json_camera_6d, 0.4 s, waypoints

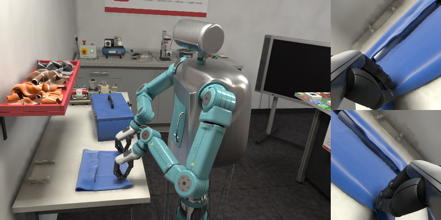R -211 208 1430, -7 92 37, -98 0 -19, 0, tips 14 40 124, 21 44 123, 5 49 125. L -182 286 1245, -8 93 37, 98 0 21, 0, tips 16 -40 123, 21 -54 125, 4 -53 124. Base. Camera 768, 6 -93 -37
{"right": {"position": [-0.211, 0.208, 1.430], "rotation": [0.178, 0.381, -0.907, -0.981, -0.001, -0.193], "gripper": 0.000, "thumb": [0.014, 0.040, 0.124], "index": [0.021, 0.044, 0.123], "middle": [0.005, 0.049, 0.125]}, "left": {"position": [-0.182, 0.286, 1.245], "rotation": [-0.190, -0.376, 0.907, 0.979, 0.002, 0.206], "gripper": 0.000, "thumb": [0.016, -0.040, 0.123], "index": [0.021, -0.054, 0.125], "middle": [0.004, -0.053, 0.124]}, "base": [0.000, 0.000, 0.000]}

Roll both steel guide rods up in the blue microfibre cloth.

{"right": {"position": [-0.223, 0.193, 1.421], "rotation": [0.179, 0.381, -0.907, -0.981, -0.001, -0.193], "gripper": 0.000, "thumb": [0.017, 0.060, 0.116], "index": [0.019, 0.035, 0.119], "middle": [0.005, 0.043, 0.122]}, "left": {"position": [-0.193, 0.270, 1.237], "rotation": [-0.181, -0.378, 0.908, 0.981, -0.002, 0.195], "gripper": 0.000, "thumb": [0.017, -0.056, 0.117], "index": [0.020, -0.044, 0.120], "middle": [0.004, -0.050, 0.122]}, "base": [0.000, 0.000, 0.000]}
